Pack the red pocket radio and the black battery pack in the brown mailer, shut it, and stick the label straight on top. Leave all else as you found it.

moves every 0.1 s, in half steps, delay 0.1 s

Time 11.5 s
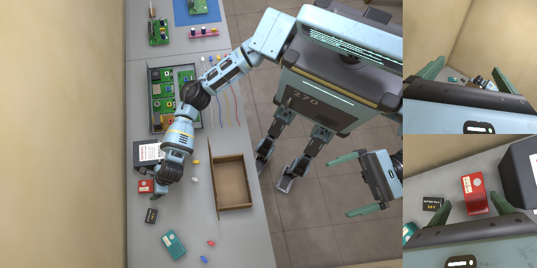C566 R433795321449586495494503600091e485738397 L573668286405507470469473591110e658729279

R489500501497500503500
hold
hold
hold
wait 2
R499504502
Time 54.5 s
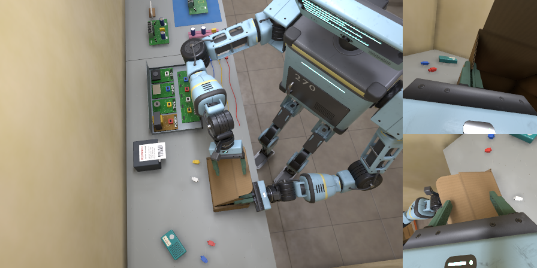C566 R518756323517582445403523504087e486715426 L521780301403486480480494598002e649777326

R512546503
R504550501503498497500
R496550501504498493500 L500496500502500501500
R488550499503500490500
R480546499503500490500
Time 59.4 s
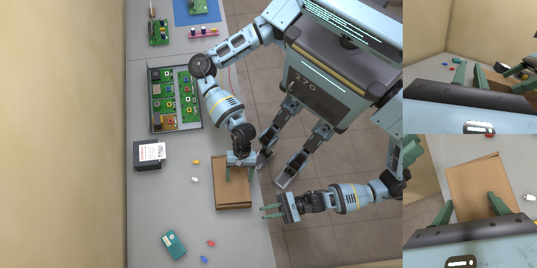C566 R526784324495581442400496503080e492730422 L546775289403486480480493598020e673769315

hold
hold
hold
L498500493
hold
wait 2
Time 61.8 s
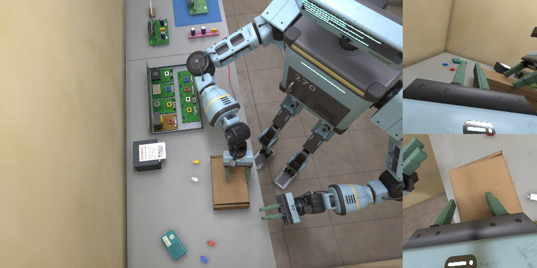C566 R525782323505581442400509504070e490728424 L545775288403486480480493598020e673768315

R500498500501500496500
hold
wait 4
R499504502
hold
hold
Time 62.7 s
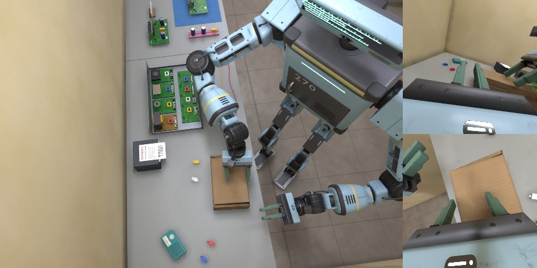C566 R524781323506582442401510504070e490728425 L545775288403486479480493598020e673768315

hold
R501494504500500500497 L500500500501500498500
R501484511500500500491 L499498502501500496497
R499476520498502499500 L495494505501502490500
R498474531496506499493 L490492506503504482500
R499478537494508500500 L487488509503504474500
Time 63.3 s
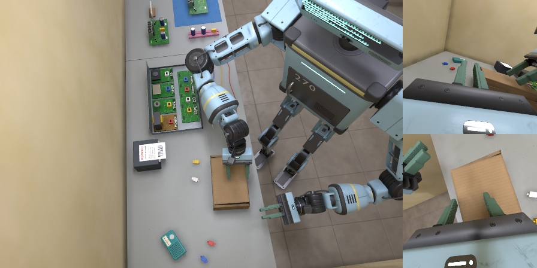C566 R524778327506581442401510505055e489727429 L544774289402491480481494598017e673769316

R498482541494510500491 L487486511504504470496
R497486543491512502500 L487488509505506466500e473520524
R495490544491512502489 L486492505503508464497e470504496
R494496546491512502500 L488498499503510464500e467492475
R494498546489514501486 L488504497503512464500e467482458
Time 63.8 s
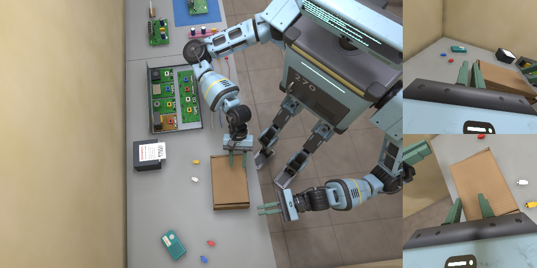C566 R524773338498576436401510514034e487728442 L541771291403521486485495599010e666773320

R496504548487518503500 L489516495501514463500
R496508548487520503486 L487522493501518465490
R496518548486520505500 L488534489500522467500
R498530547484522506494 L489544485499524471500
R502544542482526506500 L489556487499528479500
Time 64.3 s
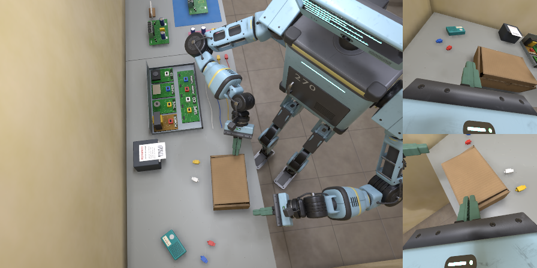C566 R523776351484568428405509529000e490736456 L538777289414550501500497600000e658764305

R505550536481528508500 L488562489502532486500
R507558529481528508500 L489564495503534497500
R511562521483526508500e544562513 L485562502503532505500
R515560514485522509500 L485556511504530509500
R515554506486520507500 L484544514507528512500
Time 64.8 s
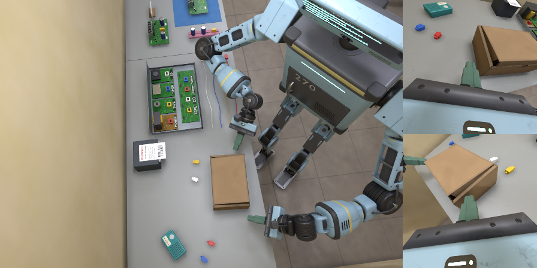C566 R525791360462554425414509550000e502752462 L534793288420555527529495596000e648762302

R512542503491514504500 L488530515507522512500
R508526502495508503500 L491518512504514509500
R504512499498504501500 L497508505501506504500
hold
L500502500
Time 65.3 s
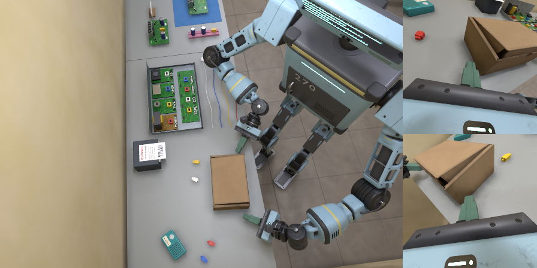C566 R527799360454548426419510557000e507759461 L532799290421547540543494590000e643763305

hold
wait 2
R498498499 L501500502
hold
R500498500 L501502502
hold
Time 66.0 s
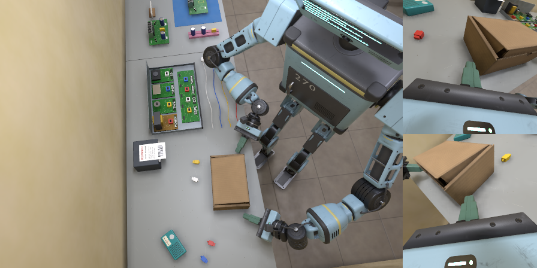C566 R527799360454548426419510557000e507759461 L532799291421547540542494590000e643764305

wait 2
R501500498 L499500504
R500500494 L500500508
R501500488 L500500515
R502498484 L501500519
R502498484 L501500521500502500500
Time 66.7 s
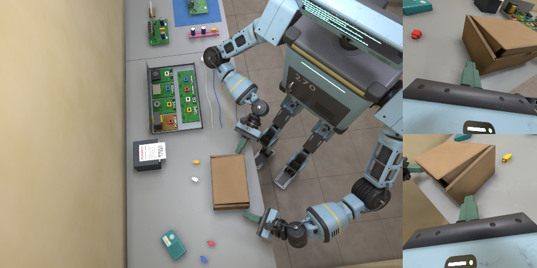C566 R527799358454548426419510557000e508759459 L532799293421547540542494590000e644764306

R502500486 L501502519
R501500488 L498500514
R501500490 L499500510
R500500492
R500500492 L499500510
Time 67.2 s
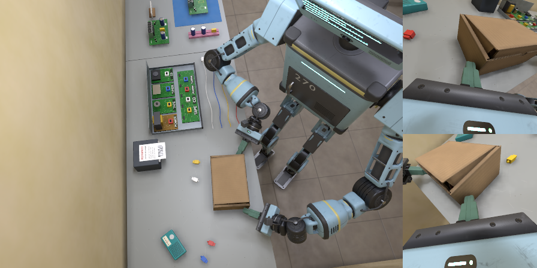C566 R527798355454549426419510557000e508760457 L532799296421547540543494590000e645765306

hold
L497500510502502501500
hold
hold
R500496494499500496500 L498496508501502496500
R498490493500498492500 L496492509502502492500
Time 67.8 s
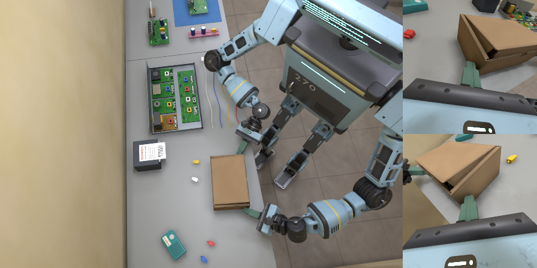C566 R527798355454549426419511558000e508760457 L532799296422548539542494591000e645765306

R496480493500498485500 L492482508502502484500
R491474494499500479500 L490476508504502478500
R489470493500500475500 L487472509502504476500
R487470493501498473500 L485472509503504474500
R486468492499498473500 L483472508503502474500
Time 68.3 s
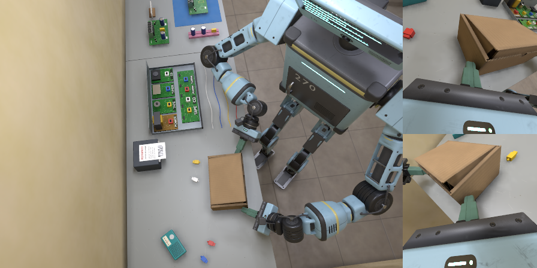C566 R525792355464558427422525558000e503754459 L530793296432562540540485590000e640758300

R484468492499498473500 L483472508503502474500
R483470494498500475500 L483474510503502474500
R483470494501500473500 L481474510503502474500
R481472493501498473500 L479476509503502474500
R482472491499498473500 L477476509503504474500
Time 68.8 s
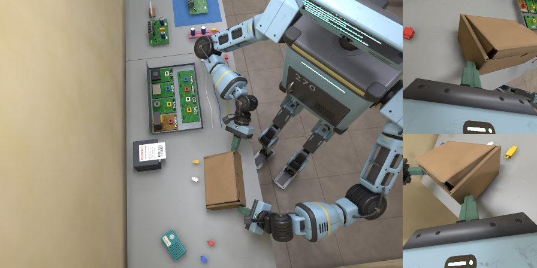C566 R521785355479566428431542559000e496745462 L526786296449576540534475591000e628749295

R479474493499500473500 L475476508505502472500
R479474493498500475500 L475478508505502472500
R479476493498498475500 L477480509502502476500
R479480493500498477500 L479482509502502478500
R484482492498500483500 L483486510503502482500
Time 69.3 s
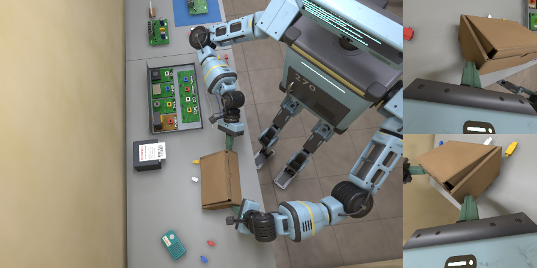C566 R515780355495570429443556559000e492736466 L520781296468585541528467590000e611738296

R492486492497500489500 L487490509503502488500
hold
R500494494
hold
hold
R503500495497498503500 L501502511503502505500
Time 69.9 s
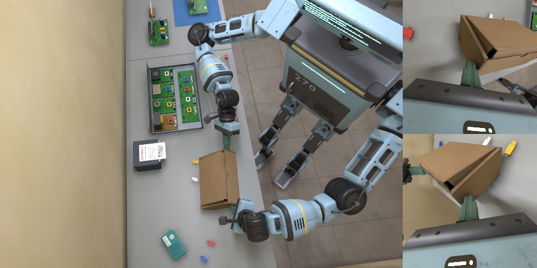C566 R514779354498570428446559559000e491734467 L519780296472587542526465590000e607735297

R510506494497498510500 L508508510503502511500
R518512494497498520500 L516514510501502519500
R524516494497500526500 L522520510501502527500
R528522495496500530500 L524526510500502531500e572560500
R526524494496500532500 L524528510500502531500
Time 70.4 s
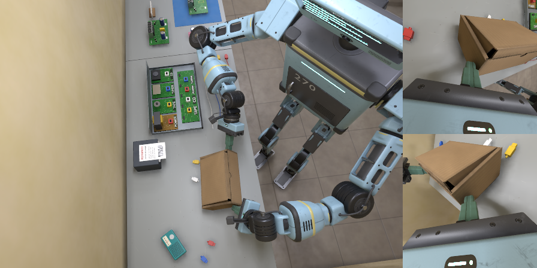C566 R518782355488569428437550559000e494741464 L523783296459581541531470590000e621745295

R524526494496500532500 L524528510502504533500
R524526494495500534500 L522530510502504533500
R522528493495498534500 L520532509500502533500
R520530495496498532500 L518532511500502533500
R518530494496500530500 L516532510500502531500
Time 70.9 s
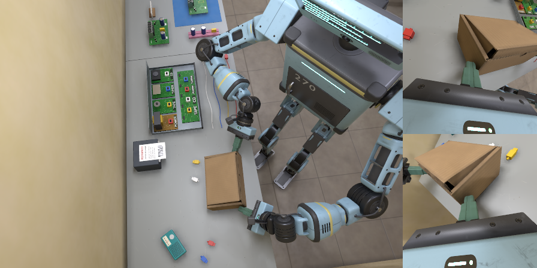C566 R524790355468561427424530558000e501752460 L529791296437566540539482590000e638757299

R516528494495500528500 L513530512501502529500
R512524495495498526500 L510526511500502525500
R510520494496498522500e516518486 L508522510501502521500
R508516494498500516500 L504518509502504515500
R505512495497500510500 L502514509501504511500
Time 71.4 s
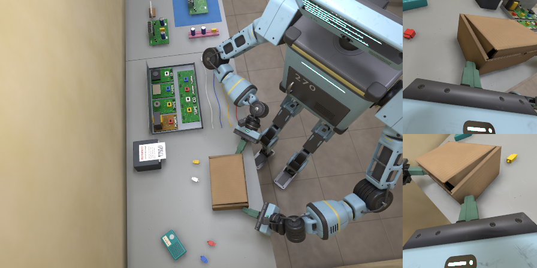C566 R527797355455551426419513558000e507759457 L532798296423551539541492591000e645764305

R502506499498498506500 L500508506500502508500
R501504502 L499504502
R502502509 L500502494
R500502515 L499502487
R498500514 L500500485
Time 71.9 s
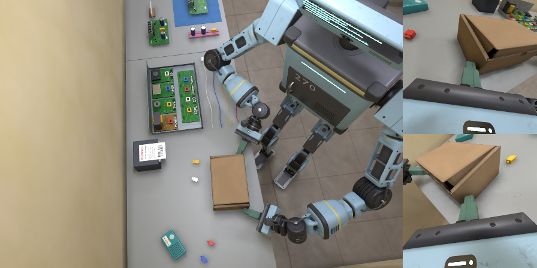C566 R528798356454548426419510557000e508759458 L532799295422547540543494590000e644765306

R499500510 L501498490
R500500506
L501500498
hold
hold
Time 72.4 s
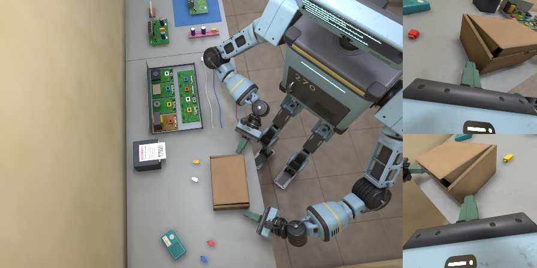C566 R527798358454548426419510557000e507759460 L532799293422547540543494590000e644764305

R493498502497504497510 L499492498500502500500
R484494504493510494509 L499482496
R472490505488516489500 L498470493498504499500
R463486507485520486503 L496462493498506499500
R457484507482524483500 L495456495498506499500
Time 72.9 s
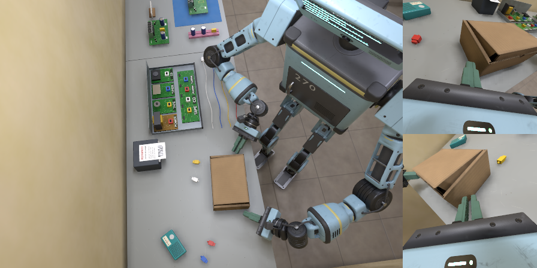C566 R522796360450546427426521564009e507758462 L532793292423547542546495589000e643762303

R452484508480526480506 L494458498498506499500
R450482508480526480500 L495462503498508499500
R453484506480526480504 L494466507498508499500
R453486504478526480500 L494468509498508499500
R454486503478526480504 L495472511498508499500
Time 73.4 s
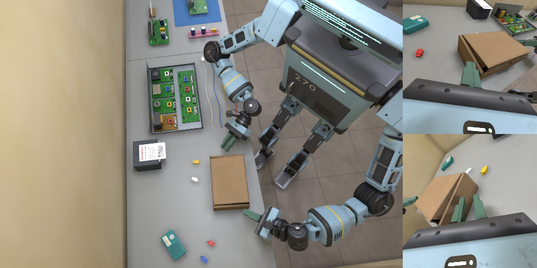C566 R509792361441543432449546573019e508758467 L530783293426549546551496586000e641758299

R454486503478526480500 L496476515498508499500
R454488503478526480504 L495480519498506499500
R452488500478526480500e496496499 L494482523498506499500
R454488501478524480504e495496497 L493486525496508499500
R455486499478524482500 L493488527496508499500
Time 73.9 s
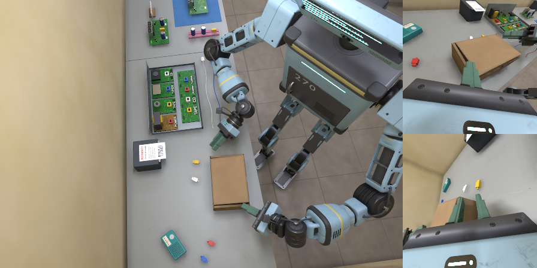C566 R497788362433541438477568570031e507757468 L529778298430550550557498582000e639756298

R455488499478524482503 L494492530498508499500
R453488498478524480500 L496492532498508499500
R452490500478524480500 L495496534499508498500
R455490499478524482500 L495498536499508498500
R455490499478524482500 L495500536498508499500
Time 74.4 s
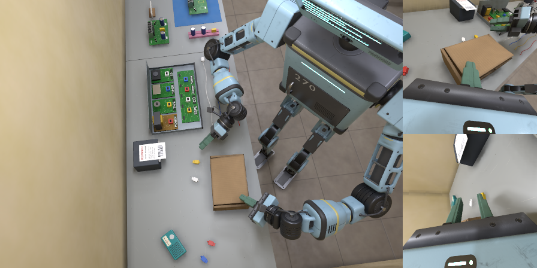C566 R484785362427541445505583556034e508758467 L527776307434552554563498578000e637756298

R455492499476524479500 L495502536496508499500
R455490499476524481503 L495504536497508497500
R455492499478524482500 L495504536499508498500
R455492499478524482500 L496508538498508499500
R455492499476524481500 L496508538498508499500
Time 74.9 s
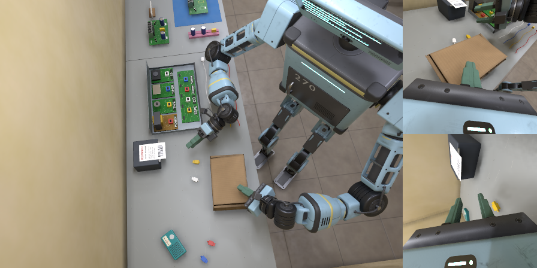C566 R472783361423543453530590533037e509760464 L526778317439555557568500573000e635757300

R454492501476524481500 L495508536497508497500
R456492501478524482500 L495508534497508497500
R461492500479522484500 L496508532498506499500
R469494500485516488500 L498508524498504499500
R479496501490510491500 L498506514
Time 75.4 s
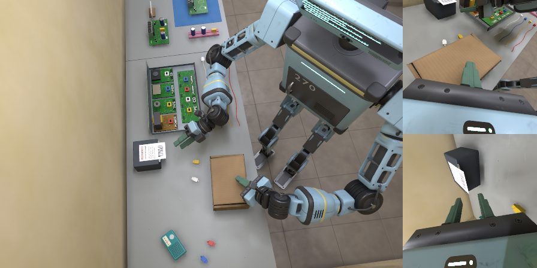C566 R461781362421546460548588507037e510762460 L525780326443557560573500569000e632758301

L498502506500502500500
R498500501498502499500
hold
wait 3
L500502500
L500506500
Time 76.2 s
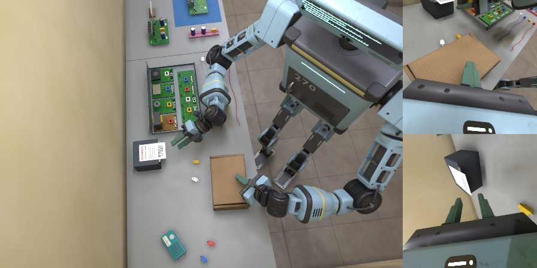C566 R460781362421547460549587504037e510762460 L525780326444557560573500568000e632758302

L500510500
L500510500
L500510500e498506508
L502512501e498508508
L502514501
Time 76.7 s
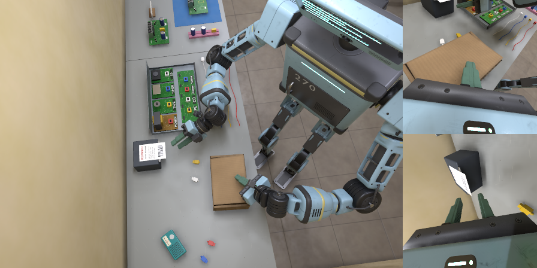C566 R460781362421547460549587504037e510762460 L525782326444557560573500568000e632759303

L500514500
L500512500
L500512500
L500512500
L500512500
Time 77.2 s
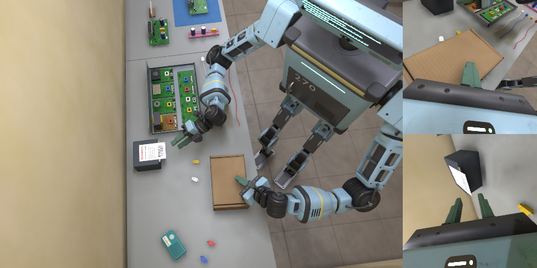C566 R460781362421547460549587504037e510762460 L525785326444557560573500568000e632760304

L500512500
L500508500
hold
hold
R492504498500500500497 L501500498499502498500
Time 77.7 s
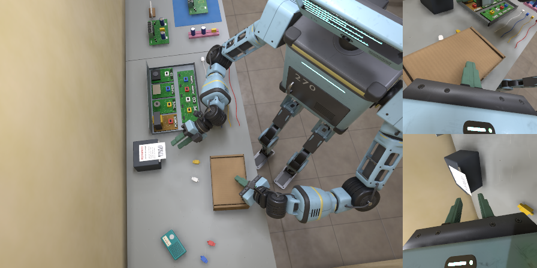C566 R460781362421547460549587504037e510762460 L525787327444556560573500568000e632761304

R483508495500498500495 L501492496
R469512492 L497478489
R459516489500496500496 L491466479
R459516489 L489466464
R461514492500496500497e486486492 L485472453
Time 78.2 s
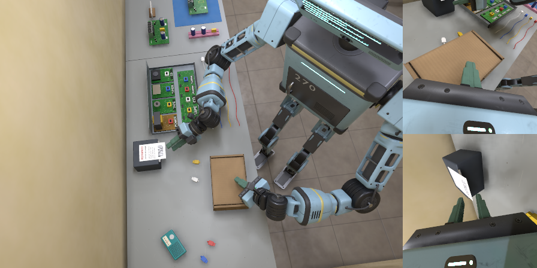C566 R452784360422547459549587505028e508760458 L524781322445557560574500567000e630757301

R467510493 L484476450
R470506496500500500495 L484478450
R480504499 L484478450500498500500
R486498498 L483478452
R486494498 L485482455
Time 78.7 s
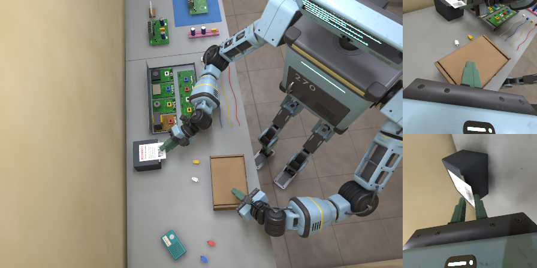C566 R445785359422547458549587505020e506758457 L520775309444557560573500568000e623750298

R492494498 L486484459
L491488471
R500496500500500500497 L496492484
R499498502500500500497
L499498498
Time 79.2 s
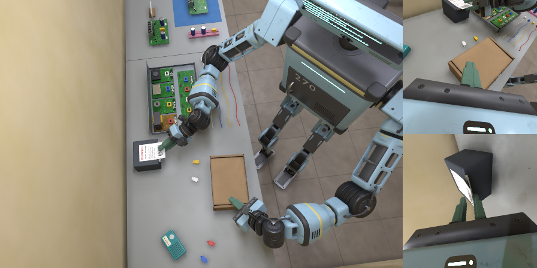C566 R444784359422547458549587505017e506758456 L518772302444557560573500568000e620746297

hold
R500500500500500500483
hold
hold
hold
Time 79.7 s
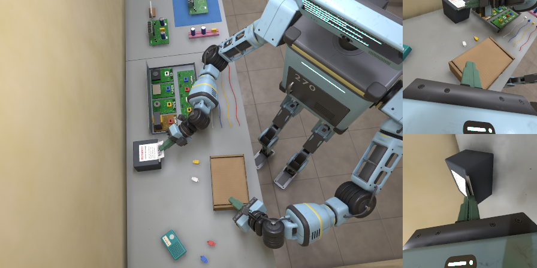C566 R444784359422547458549587505000e506758457 L517772302444557560573500568000e620746297

R502500499
hold
hold
R504490499499498502500
R508478500498498506500
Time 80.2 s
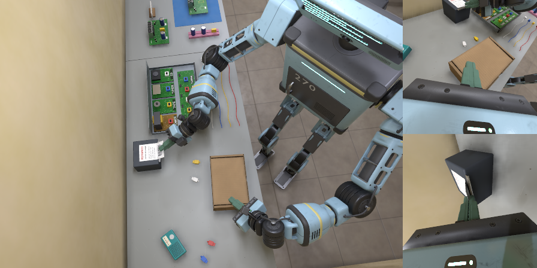C566 R444784359422546458549587505000e506758457 L517772302444557560573500568000e620746297

R513462499497500510500
R514448502498500514500
R528442495498500516500
R545446487496500515500
R564456475496502514500
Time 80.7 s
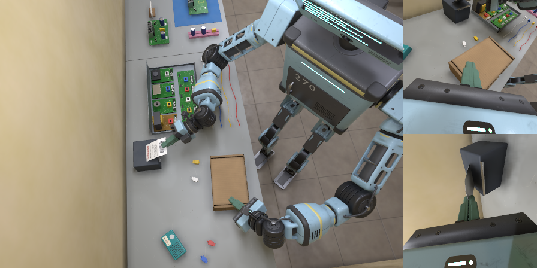C566 R451771357417536457538592504000e506758457 L517772302444557560573500568000e620746297

R579468467497502512500
R591482462496502507500e528528458
R594492458496502507500e531528452
R594498458498502506500
R594504458498502506500
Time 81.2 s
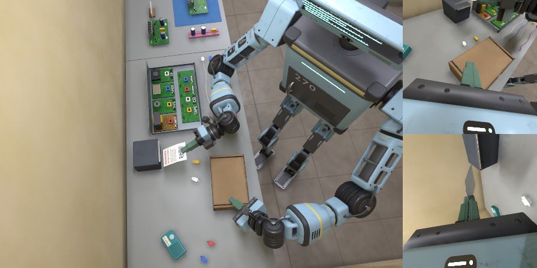C566 R474766347414528457531595501000e514766446 L517772302444557560573500568000e620746297

R594506458499502504500
R595510459501502504500
R594510458
R594510458501504502500e553516439
R594510458e553510437
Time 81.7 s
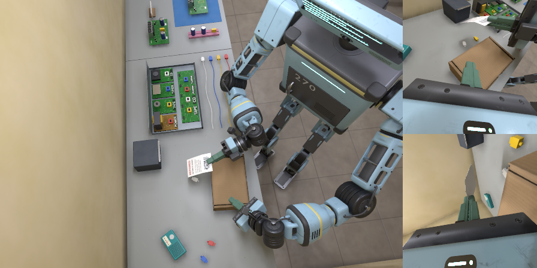C566 R500769336412525459527596500000e528772430 L517772302444557560573500568000e620746297

R595508459502504501500e557508440
R590504463
R581502467502502501500
R558500476502502501500
R535500484
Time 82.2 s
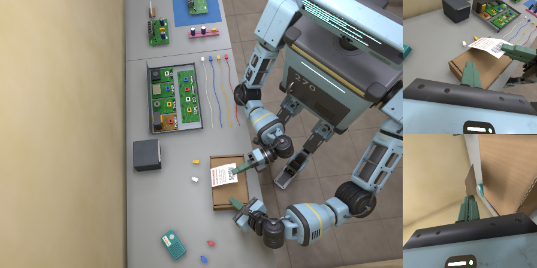C566 R522770326411525462527596501000e542773416 L518772302444557560573500568000e620746297

R516500494
R504502499
R500500500
hold
hold
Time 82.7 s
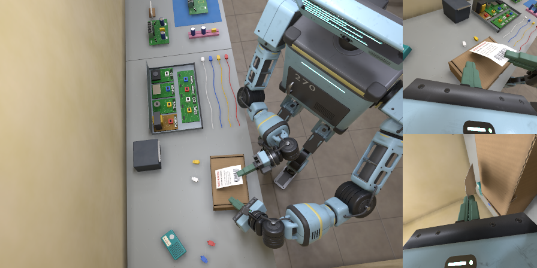C566 R524770326411525462527596501000e544773415 L517772302444557560573500568000e620746297

R500502500 L497502505
R500504500 L495502511
R500508500501502498500 L491502518
R498510499 L490502522
R498512499 L489504526
R500514500 L487506528
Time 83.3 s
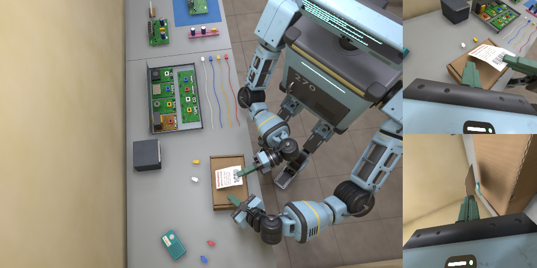C566 R523772325411526463528596501000e545774415 L515772306444557560573500568000e619747298

R500514500 L486508529
R500514500 L486510529
R502516501 L487512528
R502518501 L487512526
R504518499 L489514526
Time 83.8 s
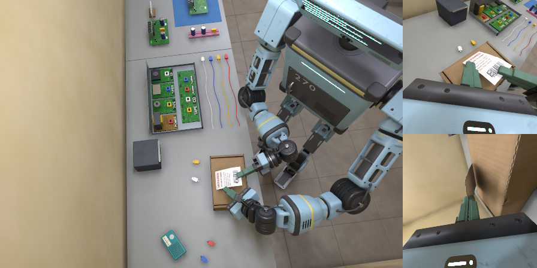C566 R524775325411526463528596501000e545774416 L512775313444557560573500568000e617749300

R504518499 L489514526
R506518500 L487516526
R506518502 L488518524
R506518502 L490518524
R504518499 L490518524
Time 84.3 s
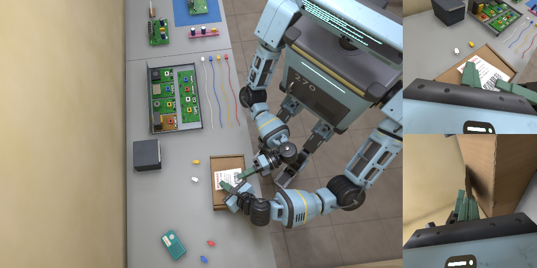C566 R525781326411526463528596501000e547775417 L509779321444557560573500568000e614751304

R504516499 L490520522
R504514501 L491520518
R504510501 L495520511
L497522505
L499522502
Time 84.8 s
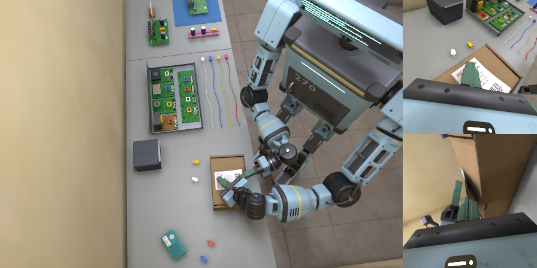C566 R526784326411526463528596501000e548775417 L507785325444557560573500568000e613753307

L499516502
L502514501
L502516499
hold
hold
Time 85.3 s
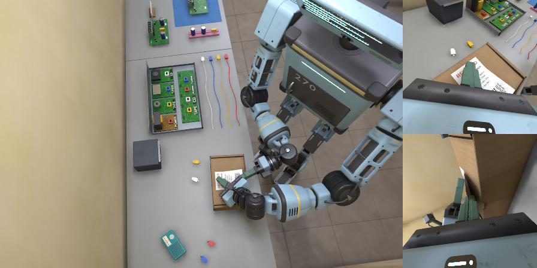C566 R526784326411526463528596501000e548775417 L506786326444556560573501568000e613753308

hold
R498500499499500502510
R498498499
hold
hold
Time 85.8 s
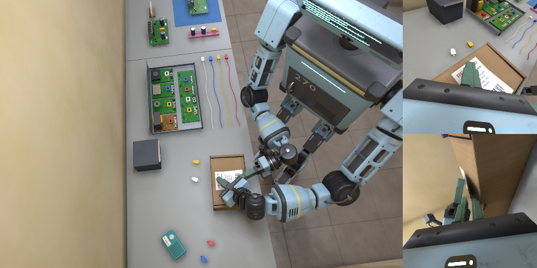C566 R526784326411525463527596501010e548775417 L506786326443556561573500568000e613754308

R500498500500500500505
R500496500
R500496500
R498496499e493496496
R501498498
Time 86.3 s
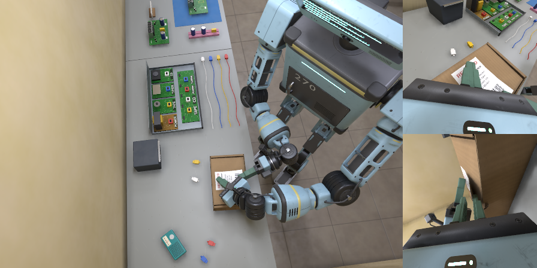C566 R526784326411525463527596501015e548775417 L506786326443556561573501568000e613754308

R507498498
R518498501
R528496503 L502514501
R531492508501500498505 L506510500
R527486515 L512502501
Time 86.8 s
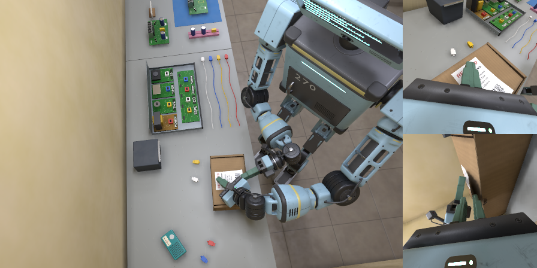C566 R531783326411525463527596501018e550775417 L506786326443556561573500568000e613754308

R522480526500502500503 L520496501e522512495
R515476537 L529490501
R512474540e512514534 L533490500
R510472540e525516540 L532496502
R507478535500500500504e524514535 L524504502
